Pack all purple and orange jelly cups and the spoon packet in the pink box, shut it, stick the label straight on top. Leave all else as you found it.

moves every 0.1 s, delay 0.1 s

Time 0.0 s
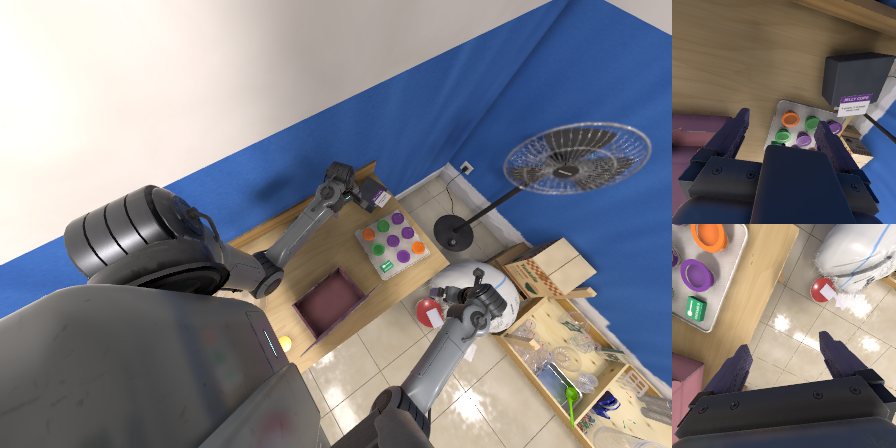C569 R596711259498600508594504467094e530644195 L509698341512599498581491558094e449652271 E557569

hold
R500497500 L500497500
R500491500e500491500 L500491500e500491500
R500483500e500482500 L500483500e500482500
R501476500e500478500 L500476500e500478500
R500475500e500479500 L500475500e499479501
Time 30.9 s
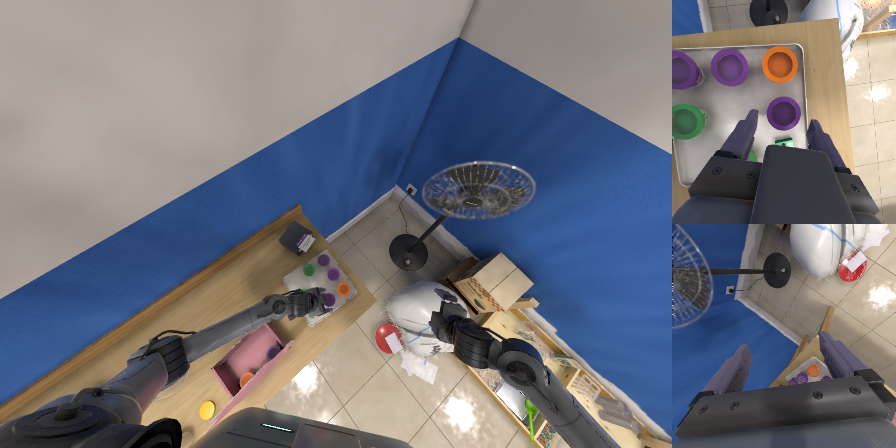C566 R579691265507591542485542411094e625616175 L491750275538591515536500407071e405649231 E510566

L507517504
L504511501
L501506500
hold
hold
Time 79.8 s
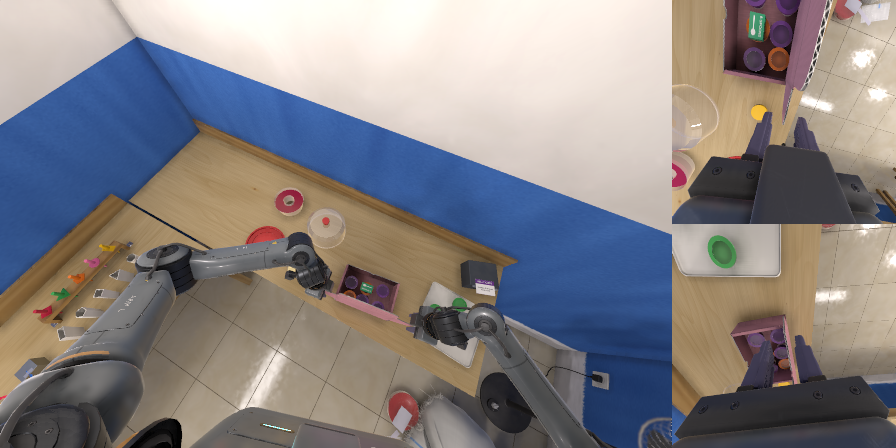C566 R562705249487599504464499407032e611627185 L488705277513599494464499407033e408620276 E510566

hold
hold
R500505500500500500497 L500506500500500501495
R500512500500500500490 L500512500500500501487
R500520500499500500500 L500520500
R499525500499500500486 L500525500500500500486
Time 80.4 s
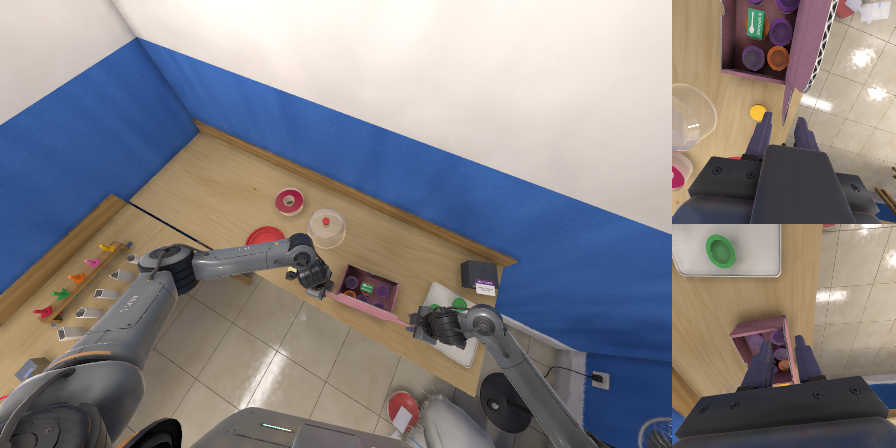C566 R562708249487599504464499407032e610628184 L488708277512599494464499407031e408621275 E510566

R499521500 L500522500
R500514499500500500491 L500514500500500500491
R501507500 L500507500
R500503500 L500502500500501500500
R500501503500495500500 L501501502500506500500
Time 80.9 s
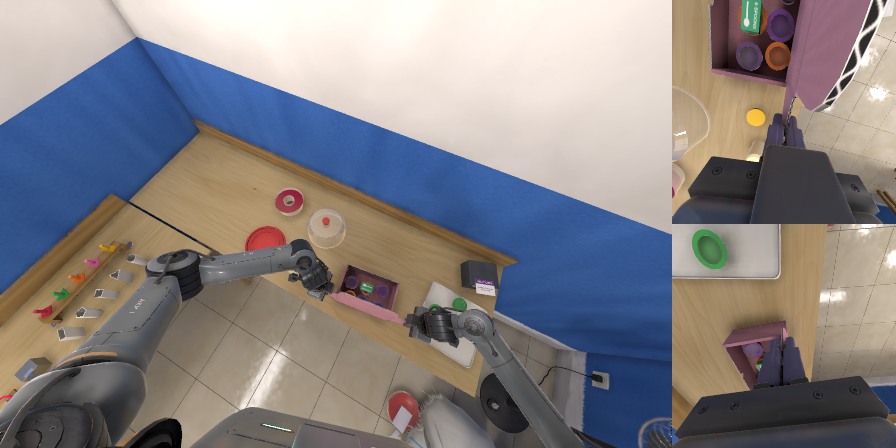C566 R562717249487599503464498407007e608630184 L488717278512599494464498407007e410624273 E510566

R500500506500487500497 L503501505500513500497
R501500512501477501500 L506500509500523499500
R500500515501469501500 L509500511500531499500e521489517
R498500517500465501500 L512500511500535500500
R495500517500463501504 L514500509500537500504
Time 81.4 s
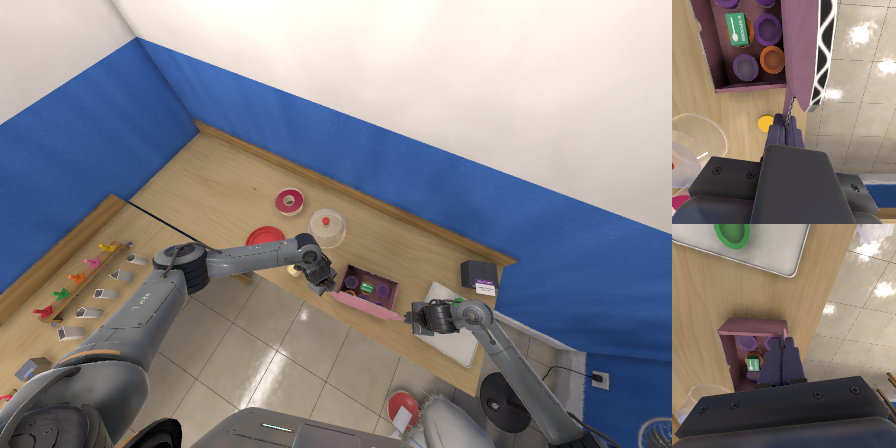C566 R563717253486599499496499400006e608630191 L490717281510599490436499423006e416621278 E510566

R492499517500463501500e501494540 L516500507499538499500
R490499515500463501512e504488544 L517500505499537499512
R489499515501463500500e502488543 L518500504500536499500
R487500514501465500519e497490540 L519500502500535499507
R485499513500470501500e494491537 L519499498500531500500
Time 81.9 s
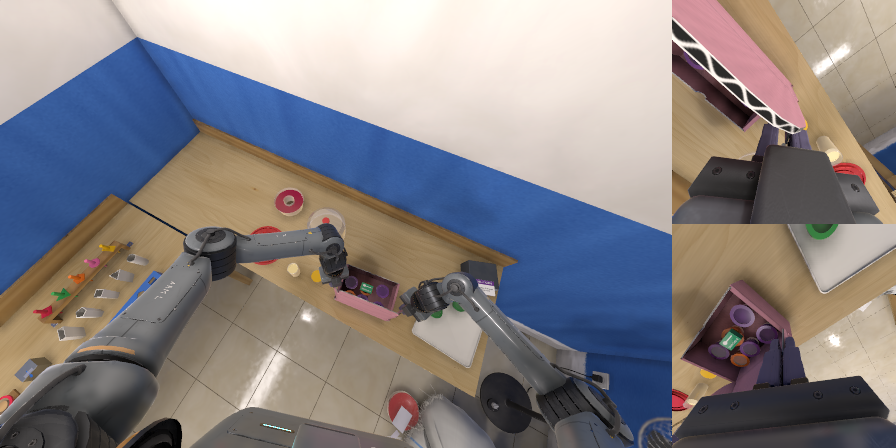C566 R559718262489599490566499425022e608626216 L499718285501599485401499488025e437614285 E510566

R483499510500475501503e491493531 L520499496500525500503
R482499508500480500500e490495526 L519499493500520499500
R480499506500483500500e489496524 L518500491500517499500
R480500504500486501500e491495522 L517500490500514500500
R484500501500490500500e492495519 L515500490500511500500
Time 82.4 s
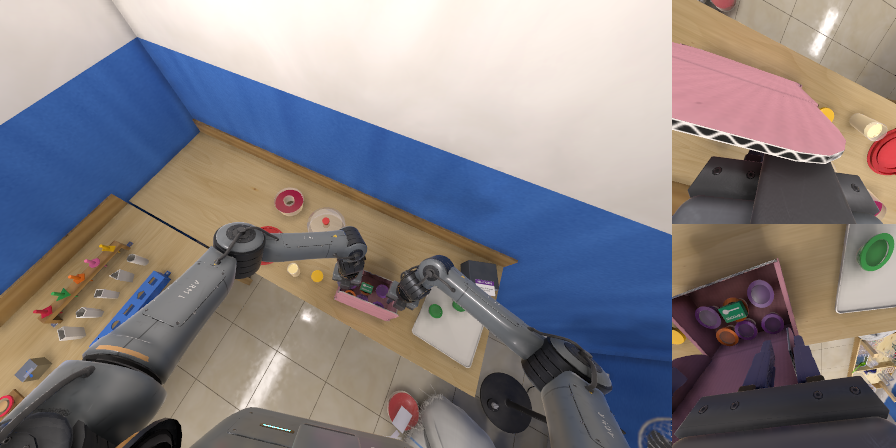C566 R550718267494599486590500456029e604623229 L508718283495599486404500527029e448612284 E510566

R491499500500495500500e496497510 L509500494
R498499500500501501504e501498501 L502499499500498500504
R512499499500512500500 L491499507500488500500
R523498497500522500508 L481498513500478500508
R526495492500528500500 L474495511500472500500
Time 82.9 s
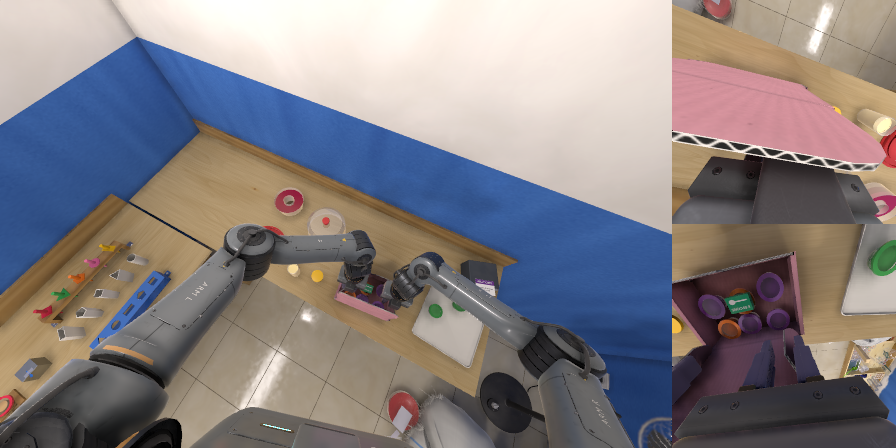C566 R548717267494599486591500458029e604621232 L510717282495599486404499530028e451612284 E510566

R524490488500529500508 L474490506500472500500
R518482489500522500500 L480481504500478500500
R512475493500514499500 L487474503500485500503
R506476497500507499500 L494476502500493500500
R501482499e507490502 L498483500e495488507
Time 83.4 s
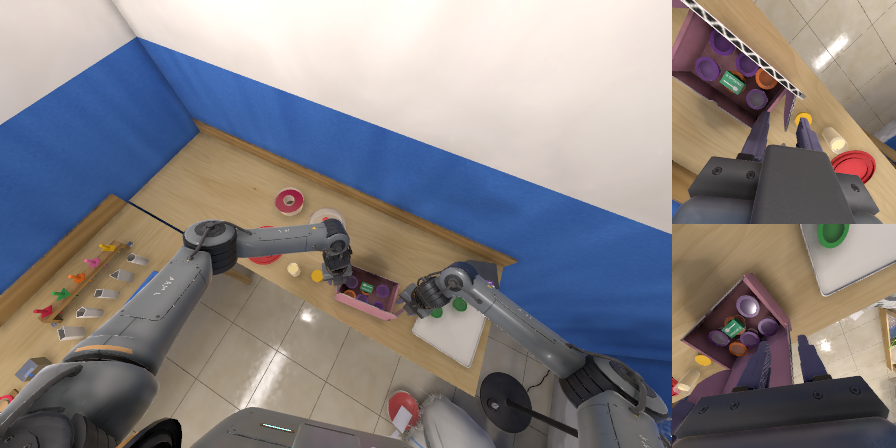C566 R560709262489599490564499423039e616616220 L499709286501599485401499486040e431611287 E510566

R501491500e504493504 L500491499e500490506
R500497501 L500497501
hold
hold
hold
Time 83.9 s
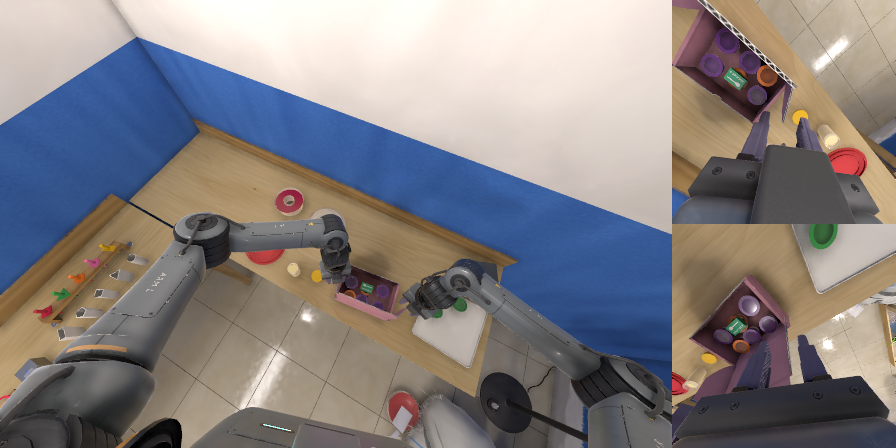C566 R560704262489599490563499422039e618613221 L498704286501599485401499485040e430608289 E510566

R505499494503501502495 L498499498503496499500
R510497487507503504482 L494499495508490497503
R517497476513505506500 L490499490513484495500
R519496471518506508471 L487497489517479493506
R515498474521507508500 L487496487518477492500
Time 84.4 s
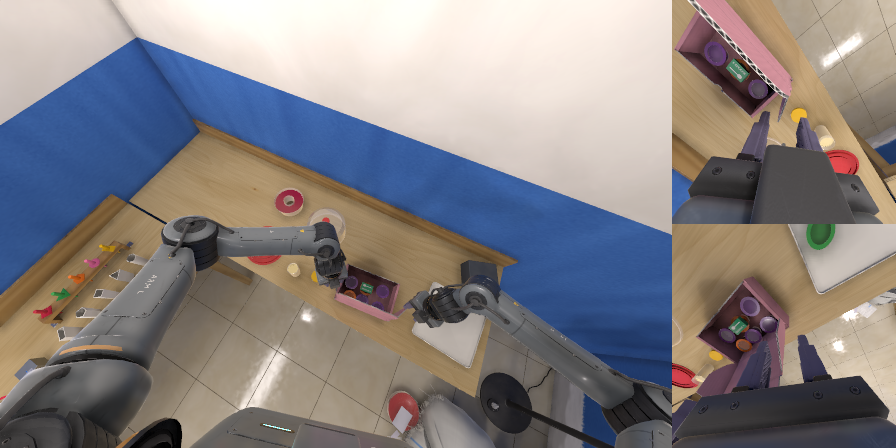C566 R564703256483599501559511420035e625608208 L495704284507600497404506471040e422610287 E510566

R508501483521508509485 L487496488517478493513
R500506491522508509500 L488495485516478492500
R494511498524508509500 L491494479516477489500
R490512500521507508495 L494494471515478487509
R491509502515505505500 L499494467512480487500
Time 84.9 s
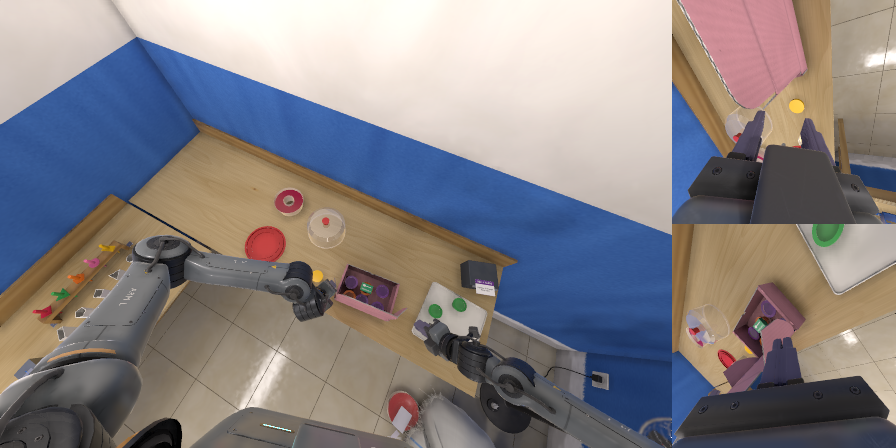C566 R566706248471586542543550425001e632595185 L489701275517593533428534440053e405616278 E510566

R495506503510503503500 L506493468510482487505
R498504502 L517495472507484488500
L529497476504487490503
L540499479501490493500
L545500486499493495505
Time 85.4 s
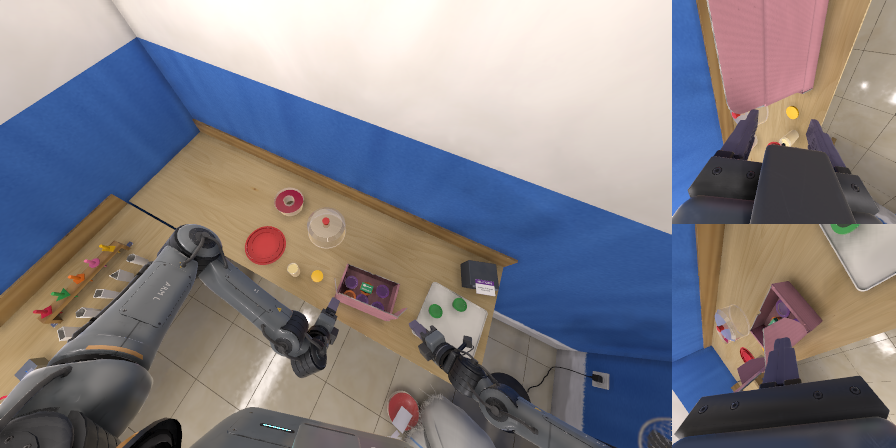C566 R564709249469577556536564432000e630600182 L495698258522581554460558429070e423615284 E510566

L538500497498495497500
L530500509497497499504
L521501520496499500500
L514502527496500501500
L512504530496501502500
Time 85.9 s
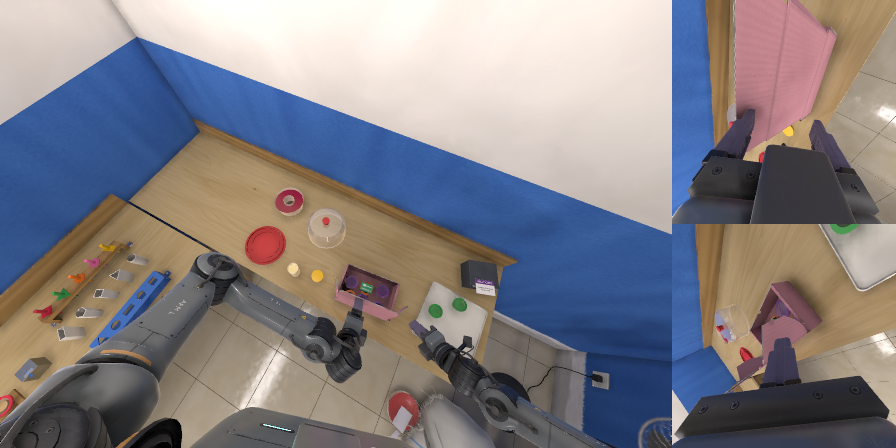C566 R564709249469577556536564432000e630600182 L514698259520583552470556423079e427628272 E510566

L512506530495501502500e494514482
L511508529493500502500e499516478
L510511528492499503500e504518474
L508517524491500504500e511517474
L506523518491500504500e515512481
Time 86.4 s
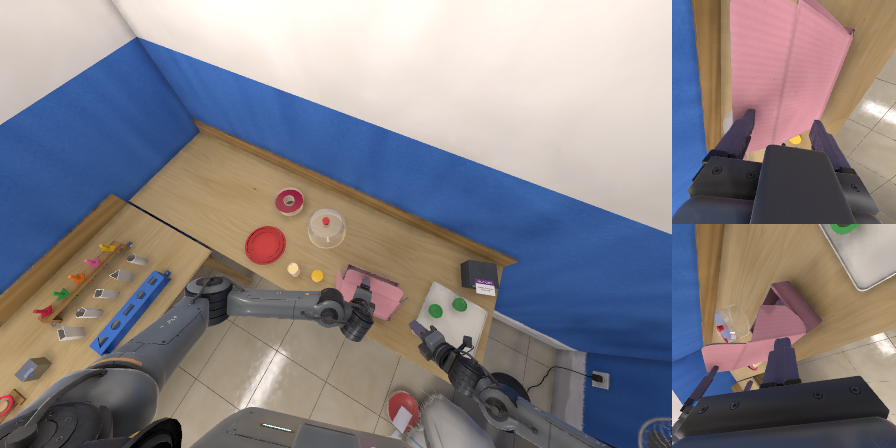C566 R564709249469577556536564432000e630600182 L521702275517589542467545417079e424637260 E510566

L502528509494499502500e512505493
L499529501497499501490e507500502
L497526495e504498504
L496521493499500501487
L496514494
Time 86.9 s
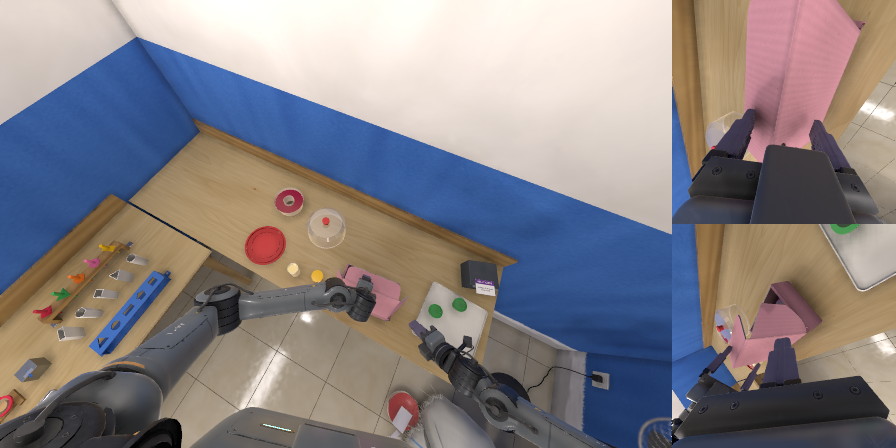C566 R564709249469577556536564432000e630600182 L522715279514593534465537414079e429639257 E510566

L497507496499500501509
L498502496
L498497495499499500517
L496488493
L494478491499499499508
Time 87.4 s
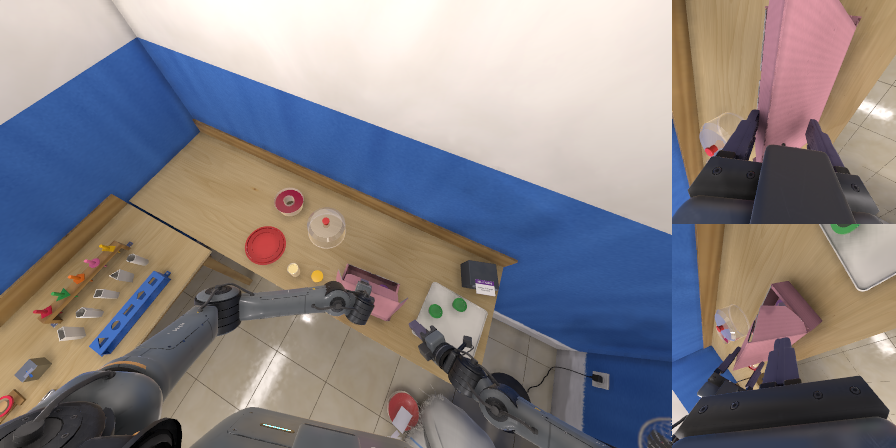C566 R564709249469577556536564432000e630600182 L521717277513593534466536413075e429640257 E510566

L489469490497495495500
L482467491495490490497
L475471494492484484500
L472476498490480479500
L471482500490478478500
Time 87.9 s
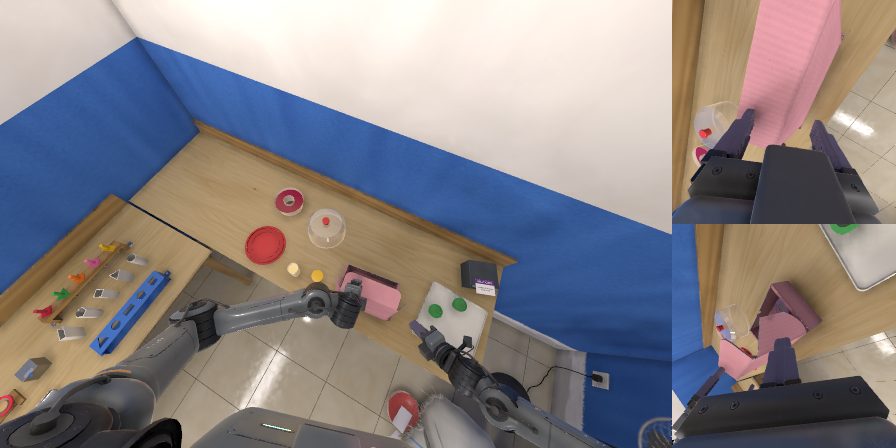C566 R564709249469577556536564432000e630600182 L512701273526593528489531406081e408643242 E510566

L471487500489478477497
L472495499489478476500e449483474
L474504499490478477500
L480515501491480478500
L489524502491482480500
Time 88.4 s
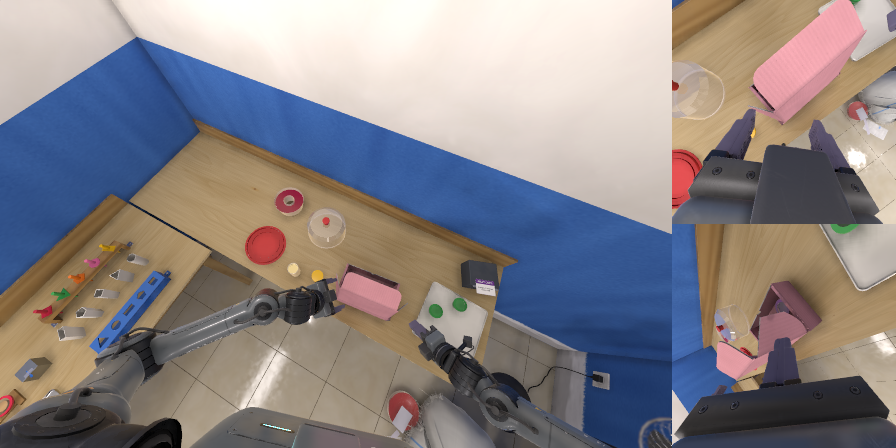C566 R563709249469577556536564432000e630600182 L498698273550583526533509406078e387636230 E510566

L498531504492484483500
L506532505494487486500
L509525505496491490500
L507515504498495495500
L503507502499498498500
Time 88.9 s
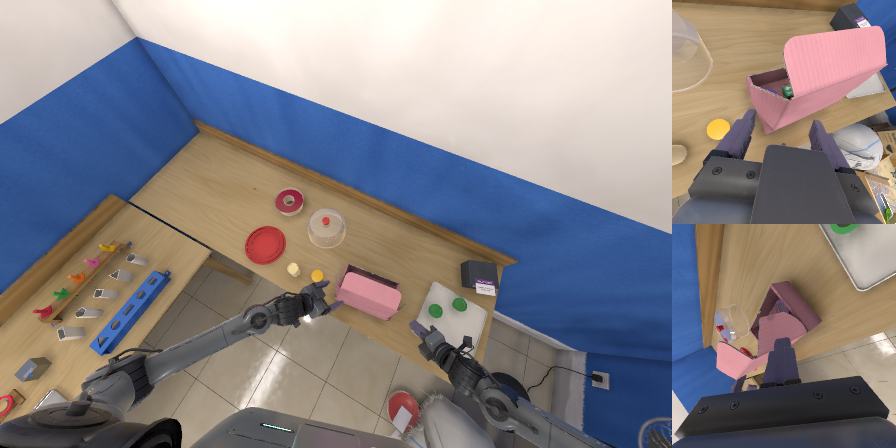C566 R567708252468577555538564433000e635600186 L501712276564569532558483420078e392638220 E510566

hold
hold
hold
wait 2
R499501502 L501500501
R497504506 L502500502
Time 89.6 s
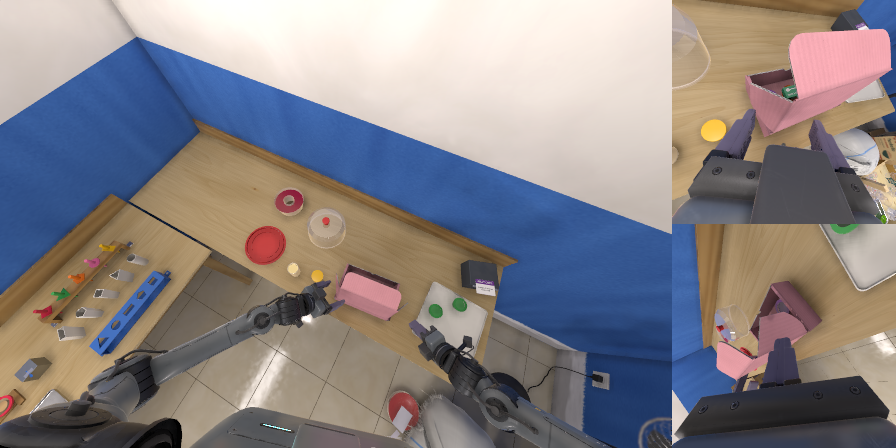C566 R563709249469577556536564432000e630600182 L498714275566568532557482420078e389639220 E510566

R494507511 L503501503
R492510514501501500500 L504501504
R492511515 L505501504
R493511515 L506501504
R496508517 L509501503
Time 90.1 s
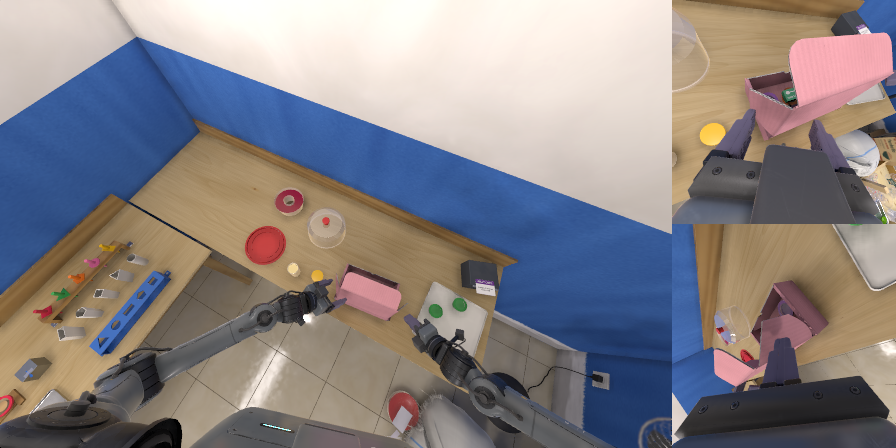C566 R564713257469576556537564433000e632607188 L503715279565568533559482421078e395640220 E510566

R499505517 L512500500
R499503514 L515499496
R495500512 L516499494501500500500
R493499509 L514499495502500499500
R494499506 L509500496
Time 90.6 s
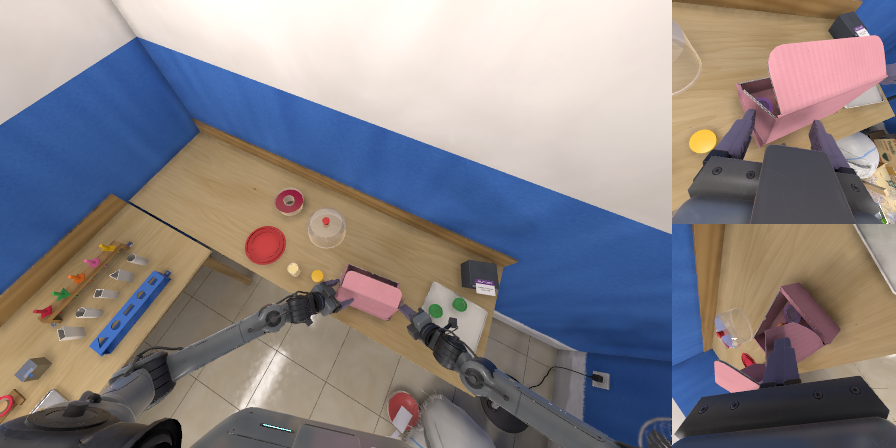C566 R562715265469577556537564433000e629612191 L510715278565568533559482421078e401642221 E510566

R496499503 L505500497500500500500
R498499502
hold
hold
hold
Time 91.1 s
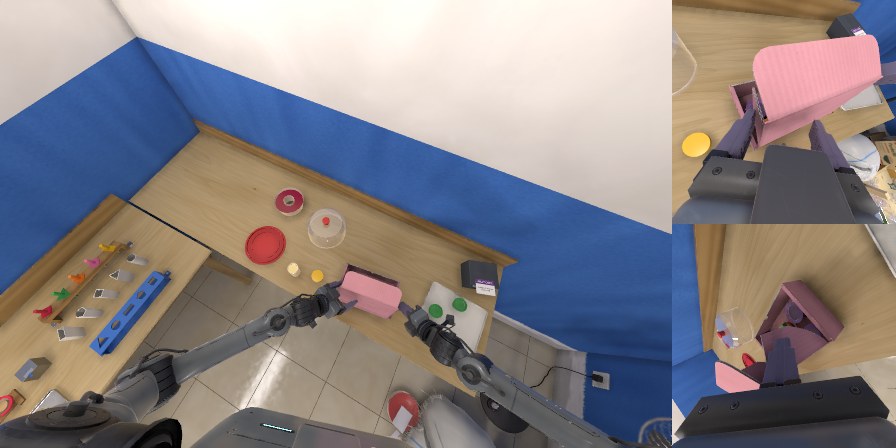C566 R557715264470577557536564432000e623613188 L509714275566568533558483420078e398643220 E510566

R501502504 L501502503498500500500
R502505509 L502505508496500501500
R505509515500499501500e497505511 L505508514494499503500
R507513519 L507510518491499503500
R508515521500499500500 L508512520490499503500
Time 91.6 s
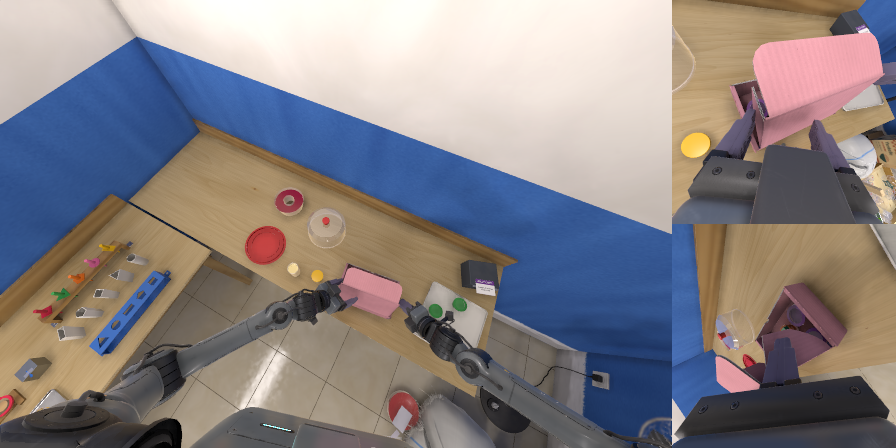C566 R558717268469576557536565433000e623614190 L510717278564571530559480422078e401644223 E510566

R507517520 L506515520489499504500
R507520517500499500500 L506518517489500505500
R507522515 L504520516489500505500
R506522511 L502520514489500504500
R507518507500500500510 L499519511491500504500
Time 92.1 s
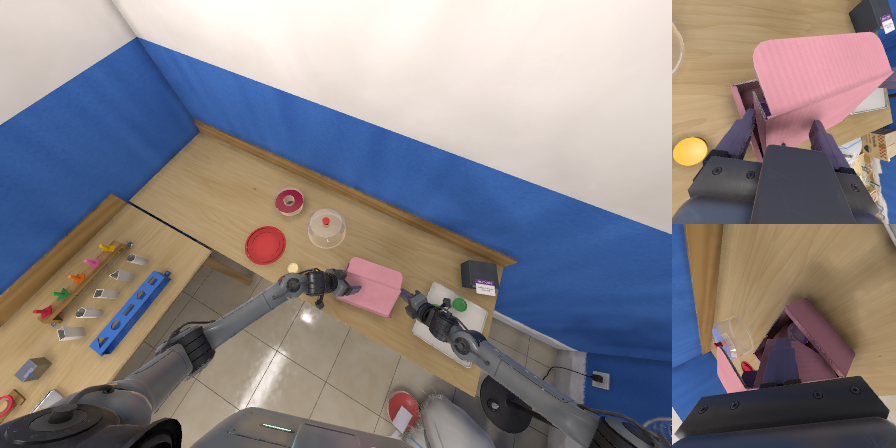C566 R562728278468576556537565433000e618620197 L514725288559580515561468428078e414646235 E510566

R511507500499501499506 L496512508495500503500
R515495494497503499522 L495506505498500502500
R510481495490510499500
R503471500484517499540
R495468505480521499500
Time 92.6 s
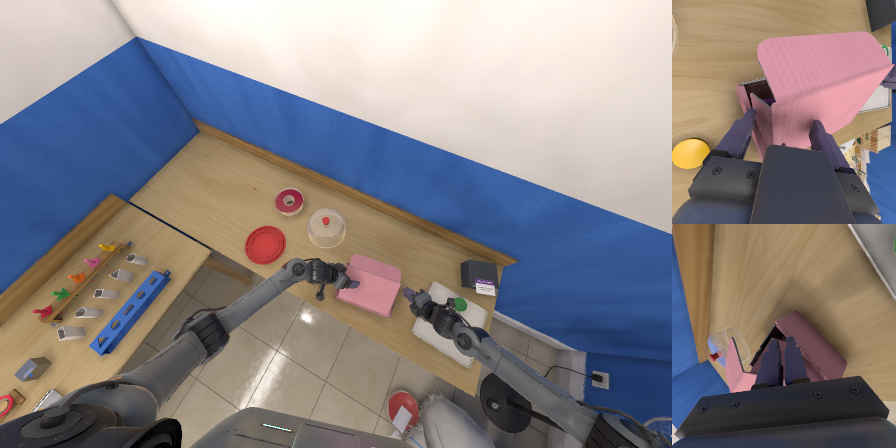C566 R571726281474582551531557424005e625617202 L516730294556583508564464432078e424645241 E510566

R489470506477523499540
R483473511477523498540
R479478514477523497540
R474485516478522498538e461522555
R469491518480521498537
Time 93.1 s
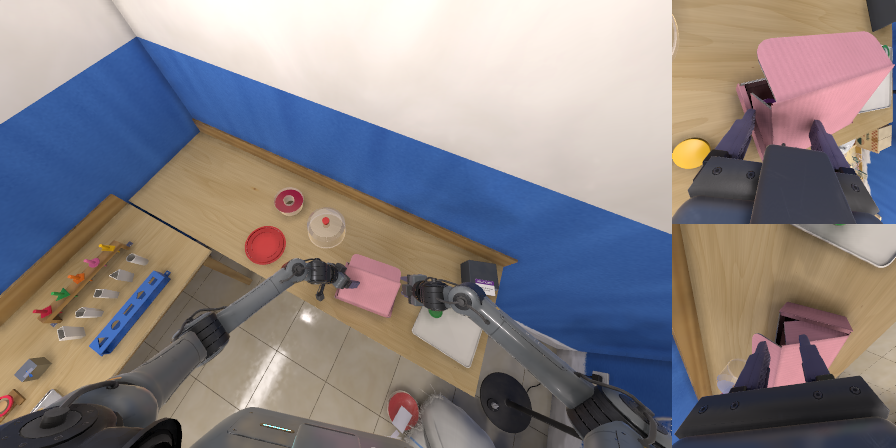C566 R561713282492597524497524403042e615621211 L513730292556583507563464431078e420645241 E510566

R466498517482518498500 L499501501
R465503514485515499513e454503552
R475504510489510499500e469495540
R486503507494506499500e481495525
R493502502497503499500
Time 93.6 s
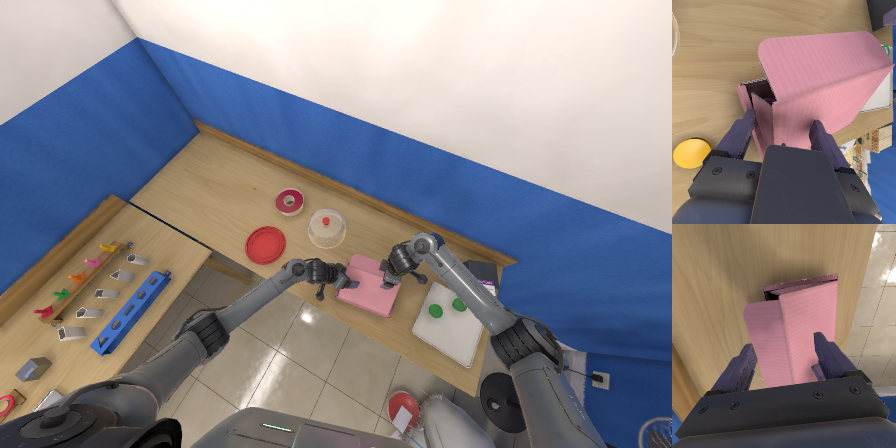C566 R545713291497600496467495406080e592626238 L513731292556583507562464431078e420645241 E510566

hold
hold
hold
hold
R500504500
R500509499
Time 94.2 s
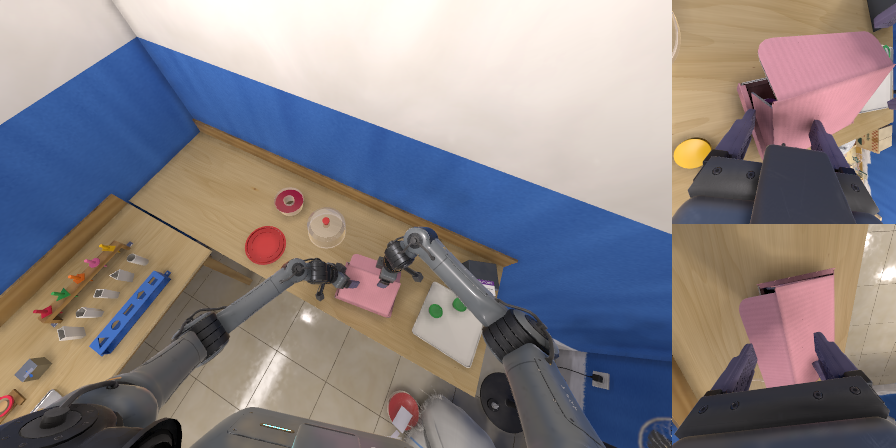C566 R544713291498600494464493407080e590626241 L513731292555583507563464431078e420645241 E510566

R499516499
R499521499501499500500 L499500499500499500500
R499518498 L494497493501497500500
R500513498501500500500 L489494484502495500500
R499507499 L486498469503490499500
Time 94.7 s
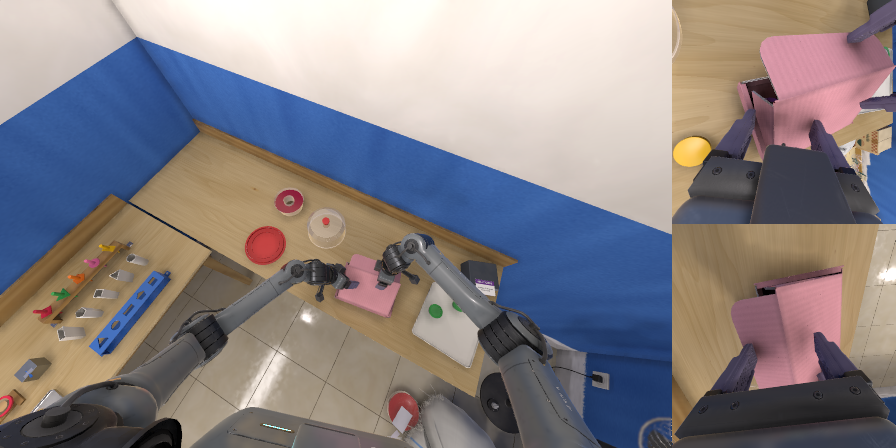C566 R543721291498600494465494406080e588628239 L512730291555583509564465432078e418646239 E510566

R499504499 L488504456505484499500e473502449
R500502498 L498513450506481499500
R500502498500500500497 L509520454506480498500
R500502499 L522528463506480498500
R500502499500500500495 L531532472506482499500
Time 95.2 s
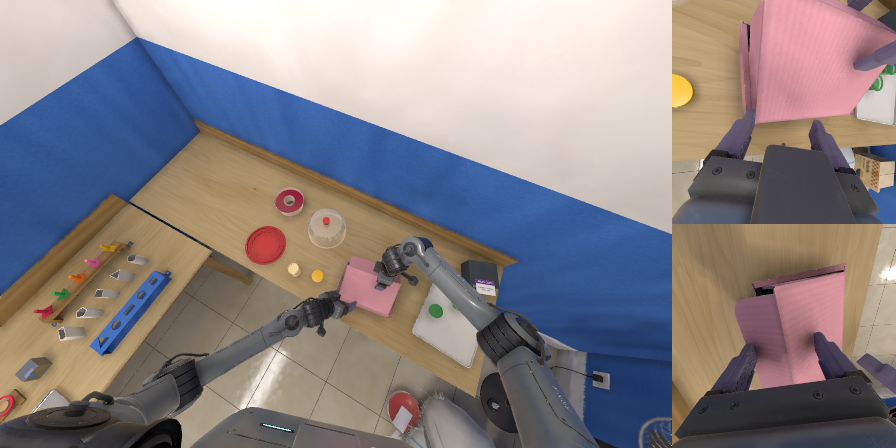C566 R543723290498600495465495406080e588628239 L509734269551580531580468450078e410647214 E510566

R500503498 L533529485505486500500
R499504497500500500494 L527524495504490500500
R499506496 L518516503502495500500
R498508495499500500493 L510509504
R497509493 L503504504
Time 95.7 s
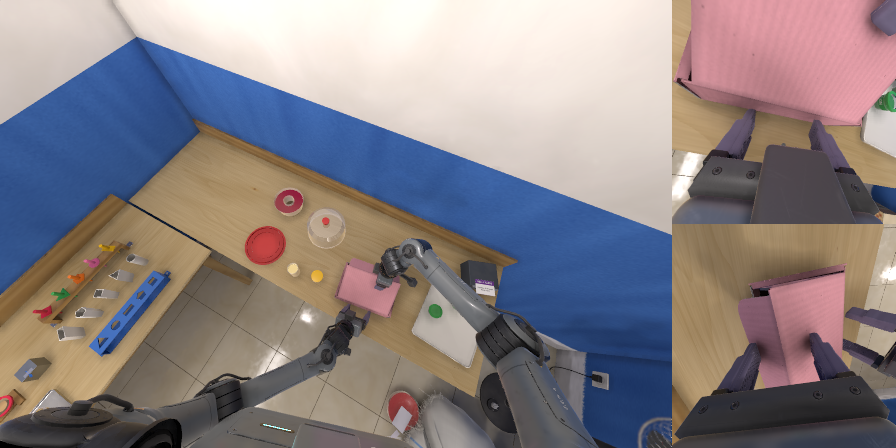C566 R543725289498600495465495406064e587629238 L523749262543577548590470467078e437650208 E510566

R497508493499500501497
R497508494498500501500
R498508494497500501500
R498508496495500502500
R499510498492500503500
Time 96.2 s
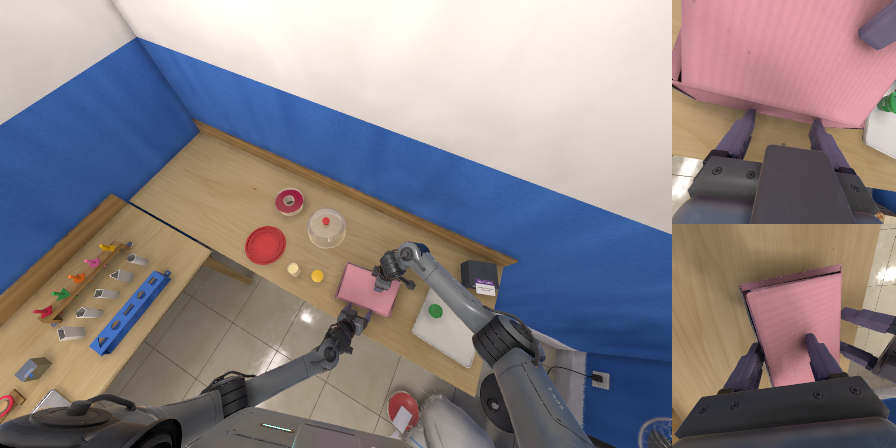C566 R542729287497600493465492407060e586630238 L523750263543577547590470467078e437650208 E510566

R500512500489500504500
R500512501488500504500
R500511502489500504500
R500511502490500504511
R501508503496500502500
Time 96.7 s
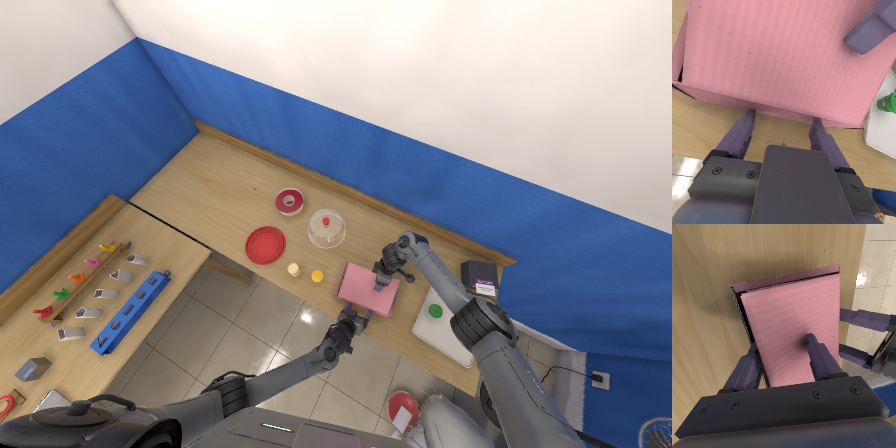C566 R542734288491597476466474410060e573627248 L523750263543577547590470467078e437650208 E510566

R501505505504500498515
R503505504507500497500
R503503504507500497500
R502502502505500498500 L501500500
hold
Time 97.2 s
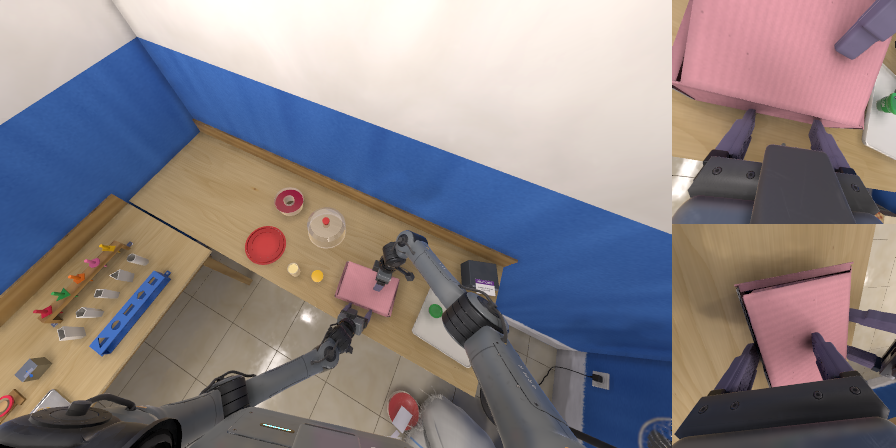C566 R543737290492597479466478409076e572628248 L524749263543577547590470467078e437650208 E510566

hold
hold
hold
R500502502504500498504
R501503504508500497511
R501504505512500496500
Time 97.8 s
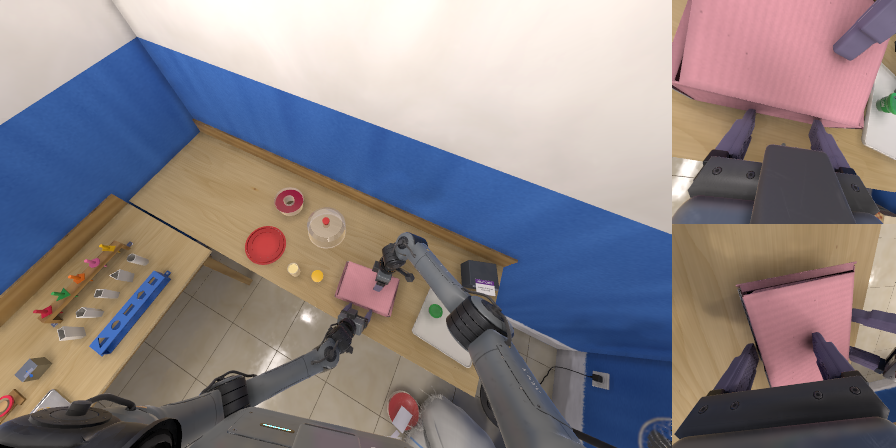C566 R543737290493598482466480408076e573628247 L524749263543577547590470467078e437650208 E510566

R502504507516500494512
R501506504518500494500
R500507502518501494500
R500506500515501495500
R499504500511500496500
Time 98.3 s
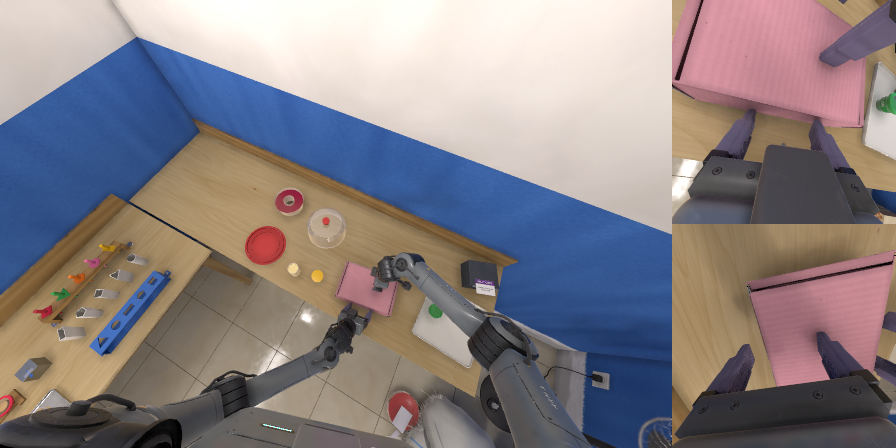C566 R544740293504599511465512407088e586632234 L524749263543577547589470467078e437650208 E510566

R500504500506500498500
hold
R500506500
hold
R500505500 L499499499
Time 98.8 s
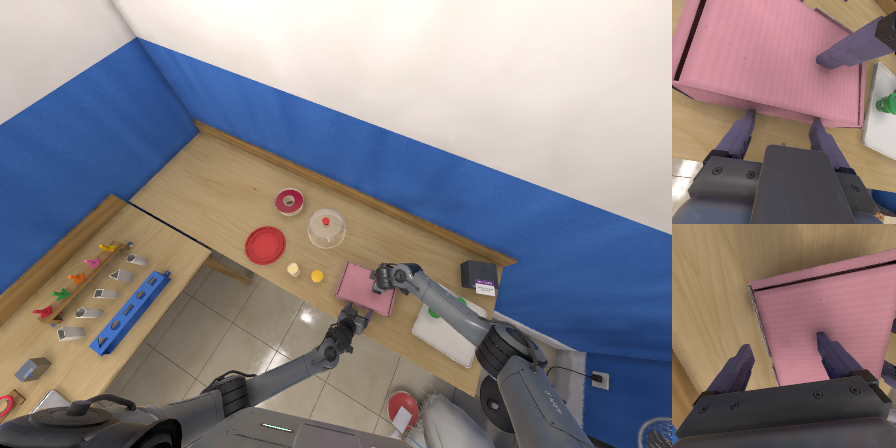C566 R544739292506598516466517408088e587632233 L524749263543577548589470467078e437650208 E510566

R500500500 L497493497
R501494500504500499497 L494487496501501501495
R508486499505498499500 L487480498504506504500
R519479499507496499488 L482475503507512506486e462499504
R536480498512493499500 L476477509511519510500
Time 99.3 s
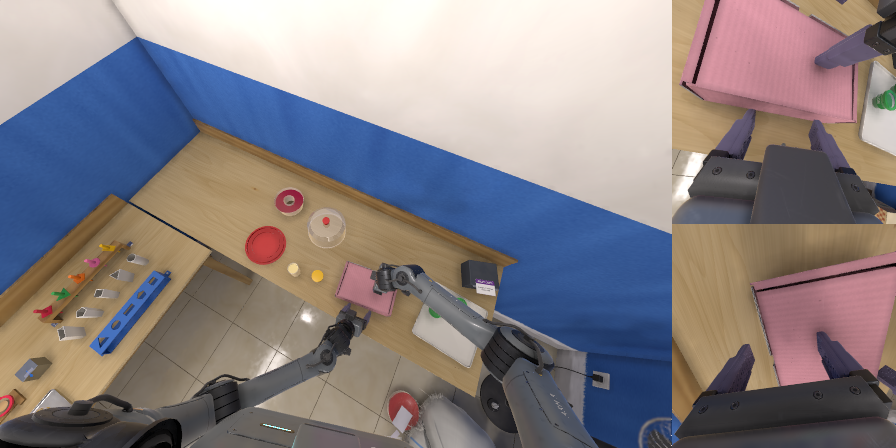C566 R548736294506598520469521407088e595631235 L525744264542577549590473464078e435650207 E510566

R549484495515490499478e553471476 L473481514514524513478
R557487492517489498500e550467473 L472484514515526514500
R557487493518488498491 L471484516515526514491
R556487493517487499500 L470484516515526514500
R558486494518487499490 L471484515515527514491
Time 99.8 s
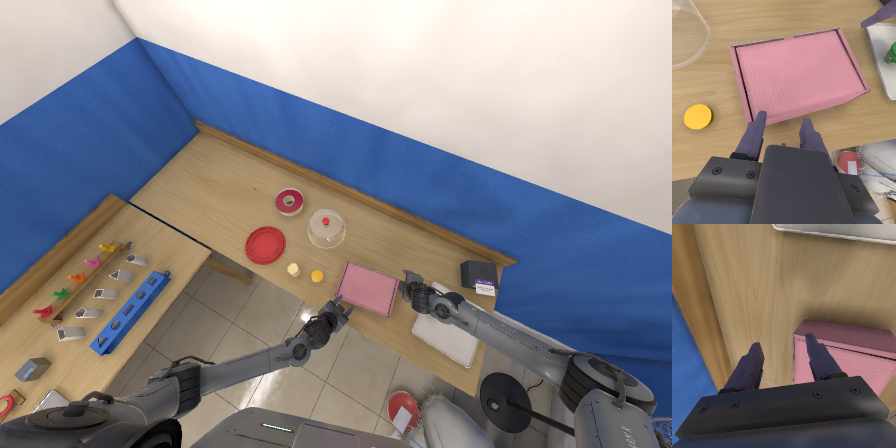C566 R571728289504589546485546413057e616617218 L506733269546575547566506425046e408647217 E510566

R558486494518488498500 L471484516515527514500
R557487492518488498492 L470484515515526514491
R554487493517488499500 L470484515515526514500
R550487493516489499497 L471484515515526514491
R536490495512492499500 L471484516516526514500
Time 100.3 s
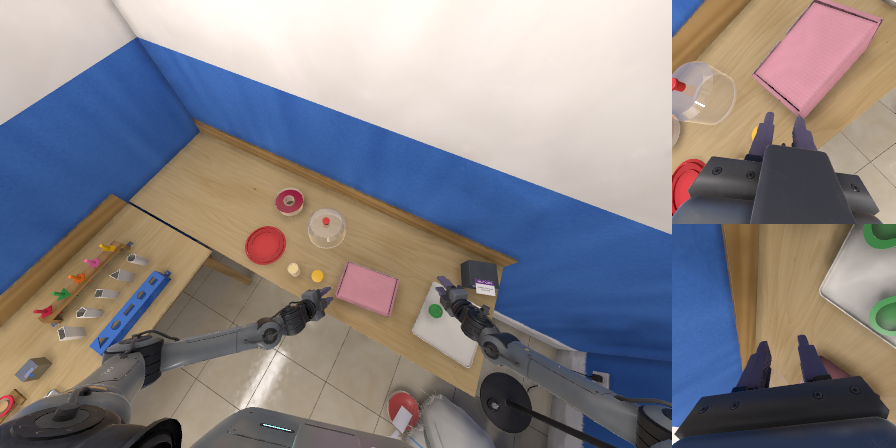C566 R605719284490567573507574433036e628605201 L488723278549575544510545412022e385634234 E510566

R522495496507495499500 L470484515515526514491
R509498499504498500500 L470484515515526514500
L470484516515526514496
L472485515514526513500
L474486514513524512495
